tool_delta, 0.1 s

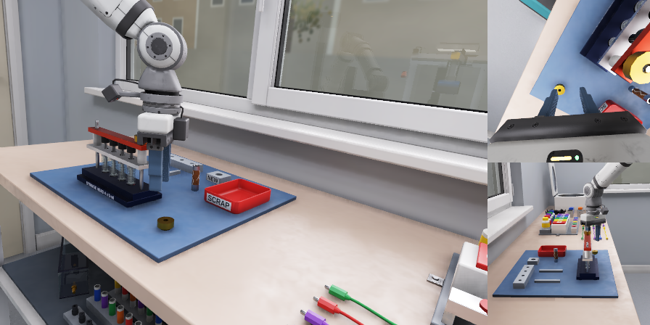R -132 192 547, 1 100 0, 1 0 100, 42. Base. Camera 284, 3 26 97, 99 -10 0

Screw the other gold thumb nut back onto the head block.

R490486522500500446500 B500500500
